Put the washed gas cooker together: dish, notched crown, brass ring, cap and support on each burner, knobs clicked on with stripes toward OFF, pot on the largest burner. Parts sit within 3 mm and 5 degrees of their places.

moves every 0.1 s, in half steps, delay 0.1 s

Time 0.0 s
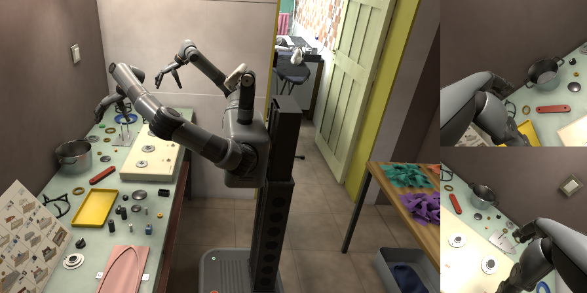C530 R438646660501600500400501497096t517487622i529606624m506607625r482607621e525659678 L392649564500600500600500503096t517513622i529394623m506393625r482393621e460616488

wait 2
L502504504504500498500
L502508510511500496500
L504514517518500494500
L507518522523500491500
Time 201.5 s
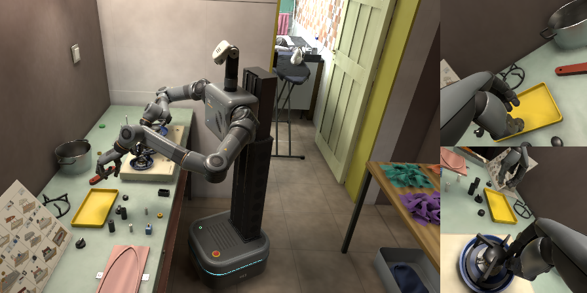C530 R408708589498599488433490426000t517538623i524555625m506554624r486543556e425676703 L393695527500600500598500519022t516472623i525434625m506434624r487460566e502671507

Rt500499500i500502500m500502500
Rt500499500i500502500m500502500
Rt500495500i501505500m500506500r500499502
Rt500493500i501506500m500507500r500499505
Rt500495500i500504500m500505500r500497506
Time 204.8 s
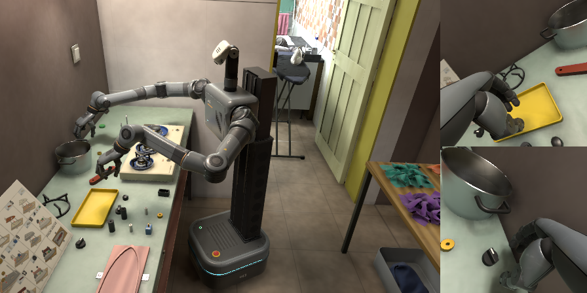C530 R324719644499600498425498434047t517515624i526578625m506578625r487540566e422667702 L393695527500600500598500519022t516472623i525434625m506434624r487460566e502671507

hold
hold
R504502493
R508508481500502500500
R511520472
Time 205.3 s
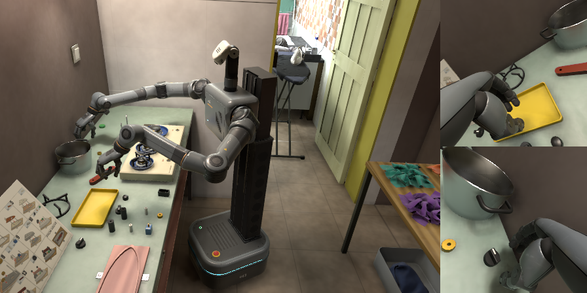C530 R325720643498600498425498434047t517515624i526578625m506578625r487540566e422667702 L393695528500600500598500519022t516472623i525434625m506434624r487460566e502671508

R509526471500502500500
R507528480
R503526490
R503526497
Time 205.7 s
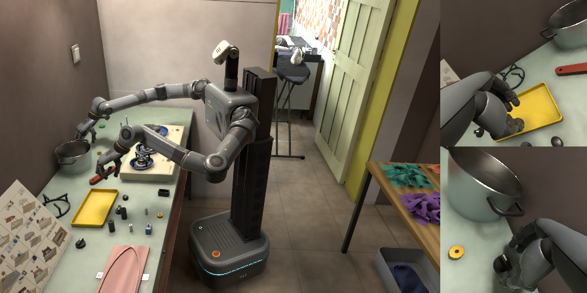C530 R326725637498600499424498435047t517515624i526578625m506578625r487540566e422670701 L393695527500600500598500519022t516472623i525434625m506434624r487460566e502671508

R500522500
R500520500
R500518500
R500514500
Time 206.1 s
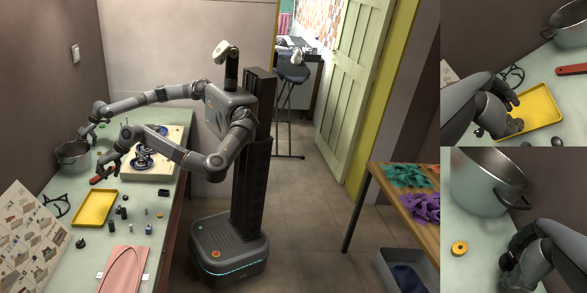C530 R327730637498600499424498435047t517515624i526578625m506578625r487540566e422672700 L393695527500600500598500519022t516472623i525434625m506434624r487460566e502671508

R500510500
hold
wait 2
Rt500506500i499494500m500494500
R502504501500502500500t500512500i499489500m500489500
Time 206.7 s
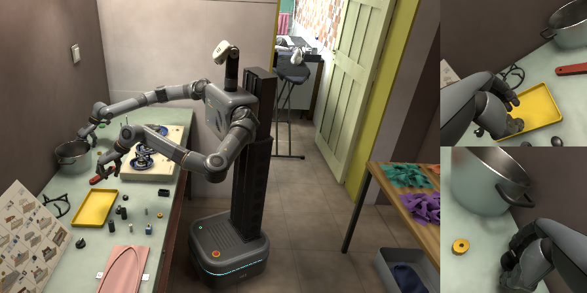C530 R327731637498600499424498435047t517515624i526578625m506578625r487540566e422673699 L393695527500600500598500519022t516472623i525434625m506434624r487460566e502671508

Rt500513500i499488500m500488500
R500504500500500500500t501512500i499494500m500493500
Rt501501500i499494500m500495500
Rt502519494i499490497m500492496r500500499
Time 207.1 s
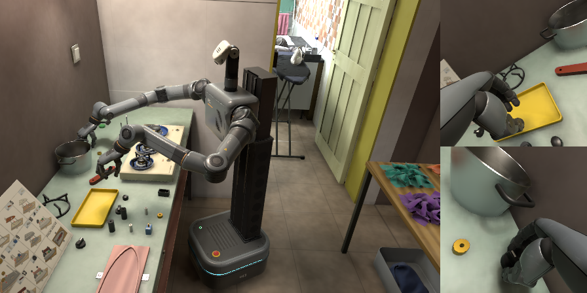C530 R327731637498600499424498435029t516523624i525568625m506568625r487540566e422673699 L393695528500600500598500519022t516472623i525434625m506434624r487460566e502671508

Rt505538484i498480493m500482492r500500497
Rt507551472i498475489m500477488
R500504500t507550473r500500497
Rt507550473i498473489m500475488r500500497
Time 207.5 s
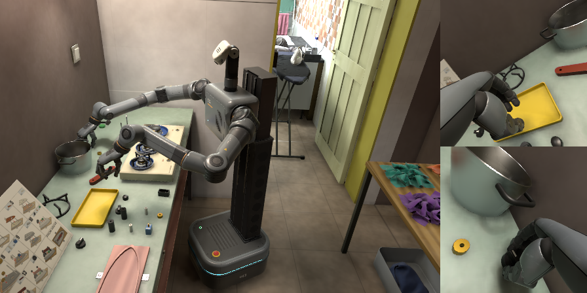C530 R327731637498600499424498435024t516526623i525566625m506567624r487540564e422673699 L393695528500600500598500519022t516472623i525434625m506434624r487460566e502671508

Rt508549474
Rt507545477i498476490m500476489r500500497
Rt507540482i498479492m500479491r500500497
R500496503t506534487i499483494m500483493
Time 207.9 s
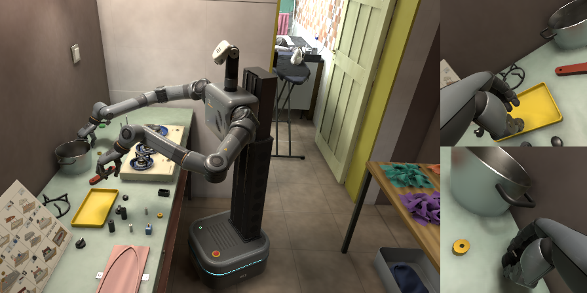C530 R327731637498600499424498435024t515526623i525566624m506567624r487540560e422673699 L393695527500600500598500519022t516472623i525434625m506434624r487460566e502671507

R500480503t505528490i499486495m500486494r500501497
R500458500t504524492i499488496m500488495
R503436497t502517496i499491498m500490497
R505418497500504500500t502520494i499489497m500489496r500501499
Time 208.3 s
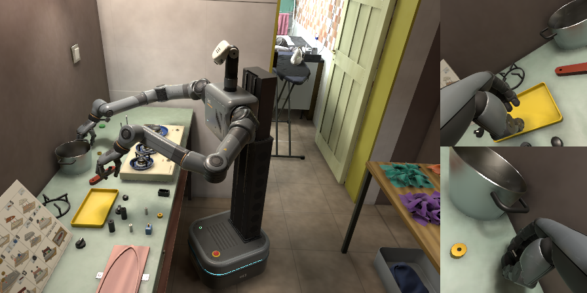C530 R327725637498600499424498435025t517525623i525566625m506567624r487541557e422671700 L393695527500600500598500519022t516472623i525434625m506434624r487460566e502671507

R509404492500506500500t503526492i499486496m500487495r500502499
R513400488500510500500t503529490i499485495m500486494
R521402481500514500500t504533488i499483495m500484494e498460512
R531416473500520500500t504537485i498481493m500482492e499466510
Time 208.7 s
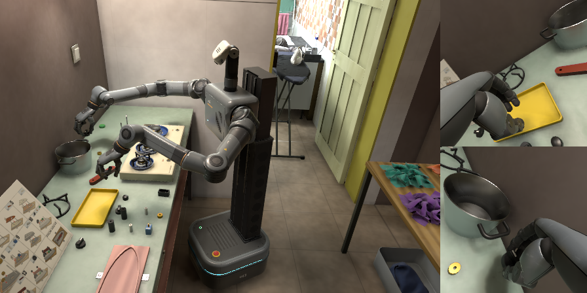C530 R329705635498600499420498440025t517525623i525566625m506567624r486543556e421664703 L393695527500600500598500519022t516472623i525434625m506434624r487460566e502671507

R538440464500528500500t505542481i498478492m500479491e499480504
R543468458500534500500t506546478i498476491m500477490e497494497
R545488454498536499500t507546477m500477489e493502489
R542488457498534499500t507544479i498478491e493502486
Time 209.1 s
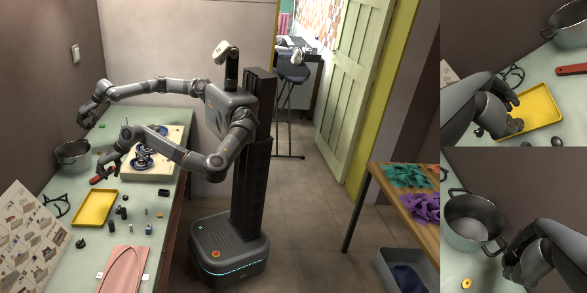C530 R337694627497600500409497459024t515526623i525565625m506567625r486543556e421659705 L393695527500600500598500519022t516472623i525434625m506434624r487460566e502671508

R535476465500528500500t507540482i498480492m500479490
R527470471500522500500t506536485i499482493m500481492
R520472480500516497500t506533487i499484494m500483493
R509478489500508497500t505531489i499485495m500484493
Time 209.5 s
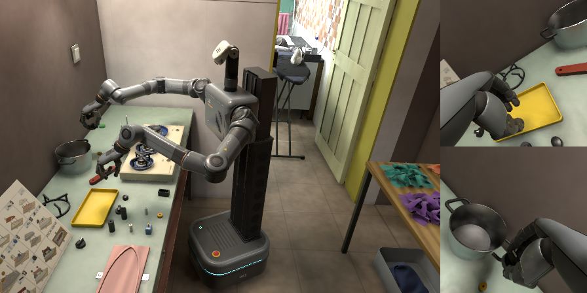C530 R344689620497600500402497478024t516525623i525565624m506567625r486543556e420659701 L393695527500600500598500519022t516472623i525434625m506434624r487460566e502671507

R504490495t504527491i499487496m500486494
R501498498500500500500t503521494i499490497m500489496
hold
Rt503523493i499488497m500488496
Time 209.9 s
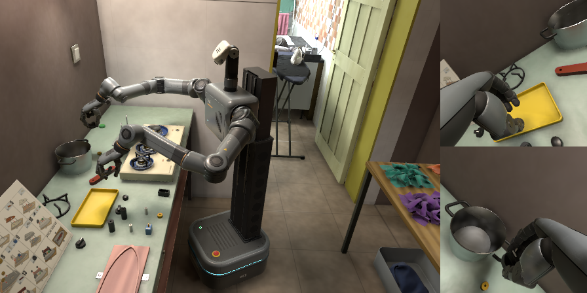C530 R345687619498600500402498480025t517525624i525566625m506567625r486543556e419659699 L393695527500600500598500519022t516472623i525434625m506434624r487460566e502671507

Rt503527492i499487496m500487495 B500500502
Rt503531489i499485495m500485494 B500500507
Rt503532488i499483494m500484493 B500500515
B500500525
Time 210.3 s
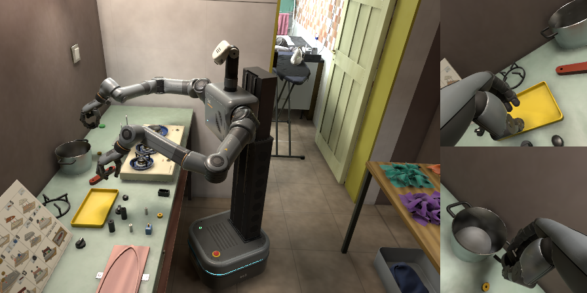C530 R345687617498600500402498479025t517525623i525566625m506567625r486543556e418659699 L394695526500600500598500520022t517472623i525434625m506434624r487460566e502671507

Rt504532488i499484495 L503500497 B500500533
R501500496t504533488 B500500540
Rt504532488 B500500546
R501498498 B500500552
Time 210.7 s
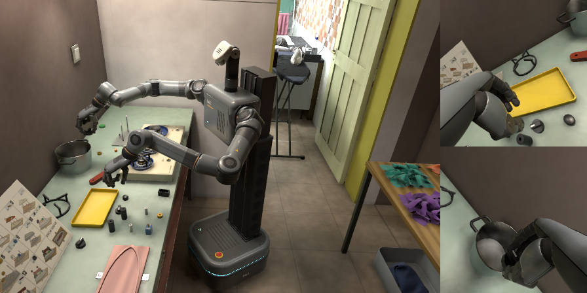C530 R347687598498600500405498469025t516525623i525566625m506567624r486543556e412659688 L406695513500600500595500530022t517472623i525434625m506434624r487460566e514671505

R501498498t504530489i499485495 L501500498 B500500558
Rt503530490m500485494 B500500564
Rt503529490 B500500569
L503498500 B500500574
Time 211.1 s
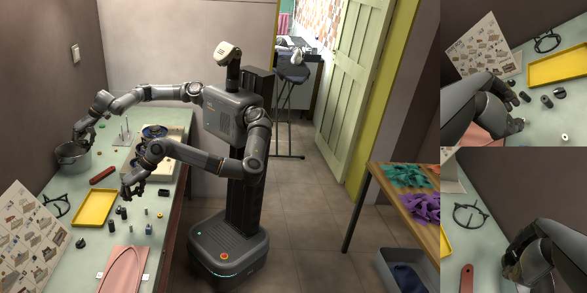C530 R356687566498600499412498453025t516525623i525566625m506567625r486543556e404659667 L429696492500600500588500547022t517472623i525434625m506434624r487460566e535671505

Rt503528491i499486496 L503498500 B500500577
R503498500 B500500580
B500500582
B500500584
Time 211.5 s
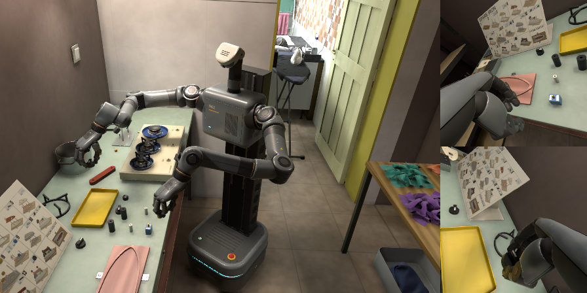C530 R376687528499600499425498433025t516525624i525566625m506567624r486543556e399659638 L464695473500600500575500566022t517472623i525434625m506434624r487460566e563671510

R500500500t503527491i499487496m500486494 B500500585
B500500584
B500500583
Rt503528491i499486496 B500500581
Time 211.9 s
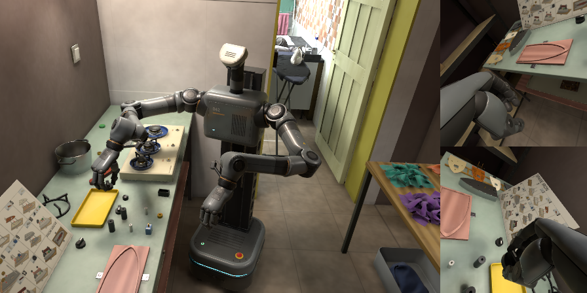C530 R406687492499600499444498417025t516525624i525566625m506567624r486543556e401659605 L505695462500600500556500583022t517472623i525434625m506434624r487460566e592671522

B500500578
B500500575
B500500571
B500500566
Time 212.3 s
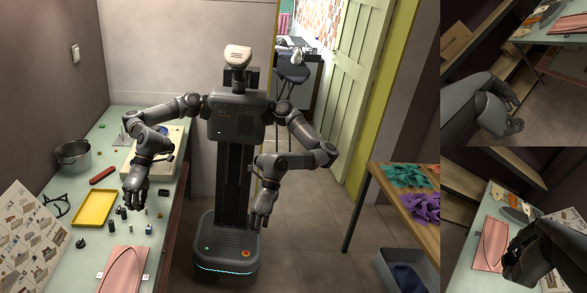C530 R441687468499600499465498406025t516525624i525566625m506567624r486543556e410659576 L544695461500600500535500594022t517472623i525434625m506434624r487460566e616671540

B500500560
B500500554
R497500503 L497500500 B500500548
B500500541
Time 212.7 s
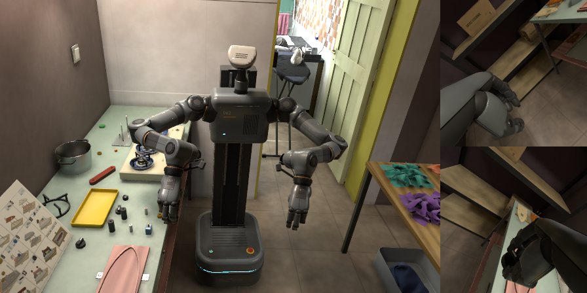C530 R471687455499600498482498402025t516525624i525566625m506567624r486543556e422659555 L574695467500600500518500598022t517472623i525434625m506434624r487460566e631671558

B500500534
R497498500 B500500526
L497498500 B500500518
R497500500 B500500510
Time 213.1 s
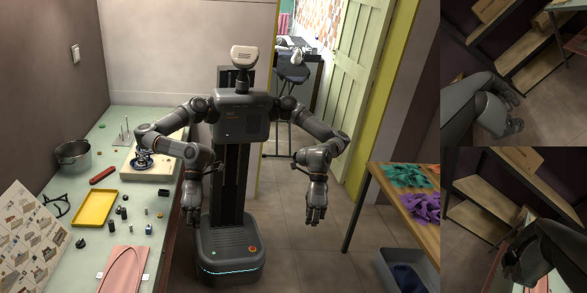C530 R488687450499600498492498400025t516525624i525566625m506567624r486543556e430659544 L589695472500600500509500600022t517472623i525434625m506434624r487460566e638671570

R497500500 L496500499 B502500503
R497500500 B507500500
Rt503527492i499487496 B515500500
B524500500
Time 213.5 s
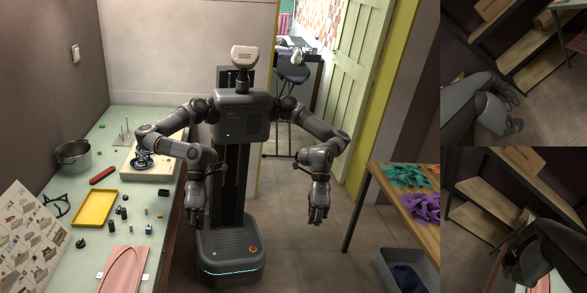C530 R489687449500600498493498400025t516525624i525566625m506567624r486543556e432659541 L591695471500600500508500600022t517472623i525434625m506434624r487460566e639671570

B533500501
B541500501
B548500501
Rt502526492m500487495 B554500501
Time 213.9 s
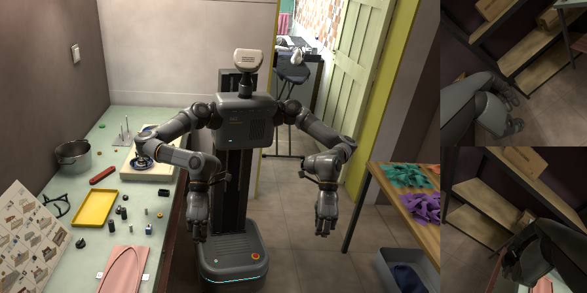C530 R493687433500600498493498400025t516525624i525566625m506567624r486543556e434659528 L594695456500600500507500600022t517472623i525434625m506434624r487460566e641671557

B559500501
B563500502
B565500502
B566500502
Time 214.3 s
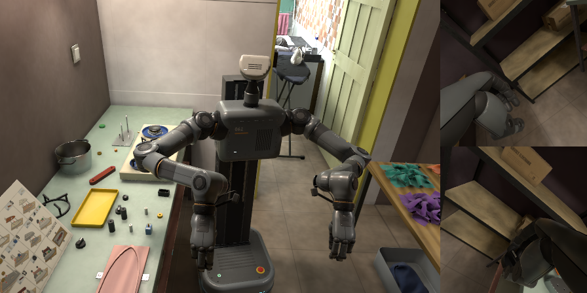C530 R498687407500600498494498400025t516525624i525566625m506567624r486543556e439659503 L599695430500600500507500600022t517472623i525434625m506434624r487460566e646671533

B566500501
B565500501
B562500501
B557500501
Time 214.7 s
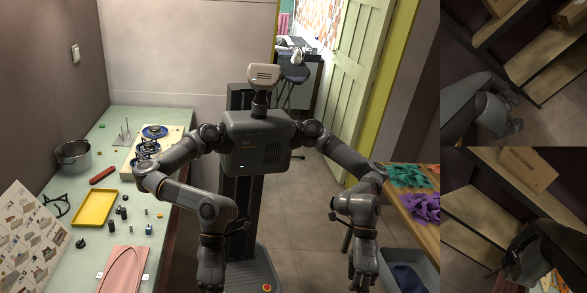C530 R504687379500600498494498400025t516525624i525566625m506567624r486543556e445659474 L605696402500600500507500600022t517472623i525434625m506434624r487460566e652671505

B552500501
B546500501
B539500501
B532500501
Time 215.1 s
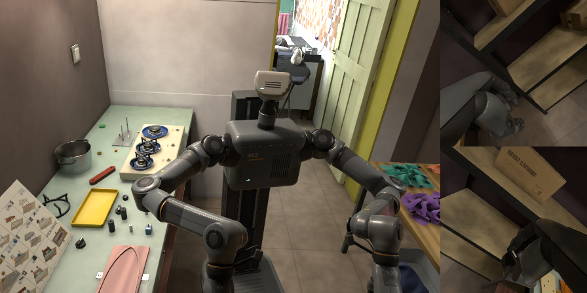C530 R509687357500600498494498400025t516525624i525566625m506567624r486543556e450659451 L610696380500600500506500600022t517472623i525434625m506434624r487460566e656671482

B523500501
B514500501
B505500500
B500500497
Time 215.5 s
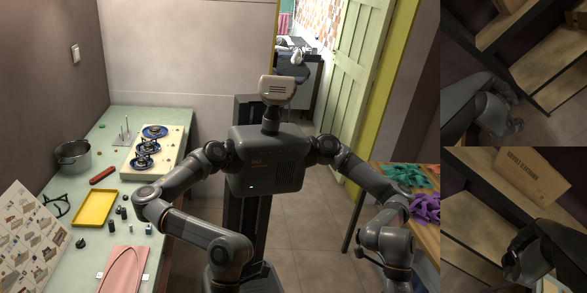C530 R512687348500600499495499400025t516525624i525566625m506567624r486543556e452659440 L612696372500600500506500600022t517472623i525434625m506434624r487460566e659671472

B499500493
B500500488
B500500483
B500500478
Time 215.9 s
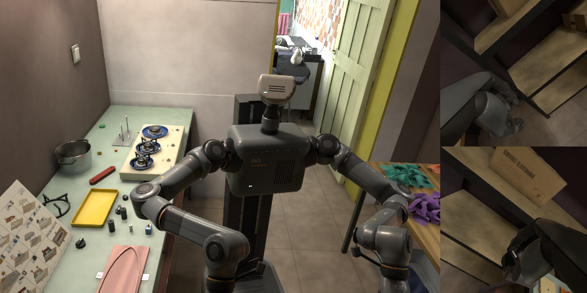C530 R508687350500600498492498400025t516525624i525566625m506567624r486543556e451659442 L609695371500600500508500600022t517472623i525434625m506434624r487460566e658671471

R496500502 B500500475
B500500471
L499498502 B500500468
B500500464
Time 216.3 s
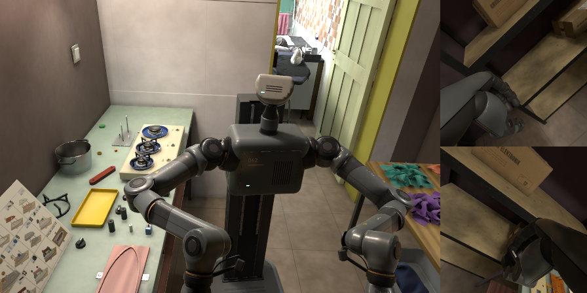C530 R493687354499600498484498401025t516525624i525566625m506567624r486543556e445659449 L596695367500600500516500599022t517472623i525434625m506434624r487460566e653671463

L498500499 B500500460
B500500456
R499498502 B500500452
L499498502 B500500448
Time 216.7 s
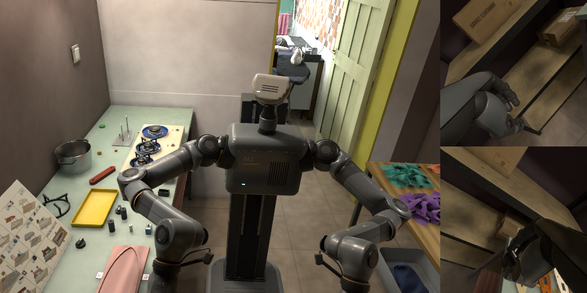C530 R472687362499600498472498404025t516525624i525566625m506567624r486543556e436659462 L575695362500600500528500596022t517472623i525434625m506434624r487460566e644671450

B500500445
L499500502 B500500442
R499500502 B500500439
L499500502 B500500435
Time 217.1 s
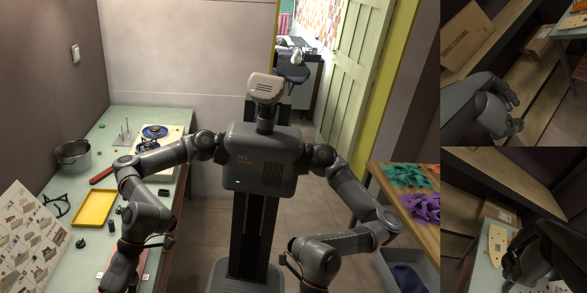C530 R444687377499600499456498410025t516525624i525566625m506567624r486543556e426659482 L547695360500600500544500590022t517472623i525434625m506434624r487460566e630671436

B500500432
B500500430
B500500427
B500500425
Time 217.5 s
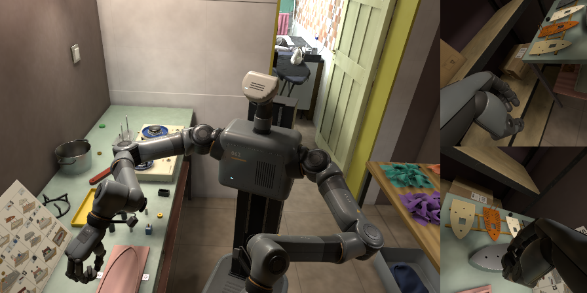C530 R415687401499600499439498421025t516525624i525566625m506567624r486543556e419659507 L512695364500600500562500579022t517472623i525434625m506434624r487460566e610671421

B500500422
B500500420
R500498503t504526492i499488496 L499498502 B500500418
B500500417
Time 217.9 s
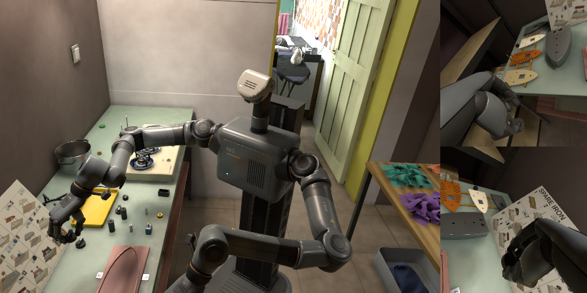C530 R389687436499600499422498437025t516525624i525566625m506567624r486543556e418659537 L474695376500600500578500562022t517472623i525434625m506434624r487460566e583671409

B500500415
B500500414
Rt503528491i499487496 B500500413
B500500413
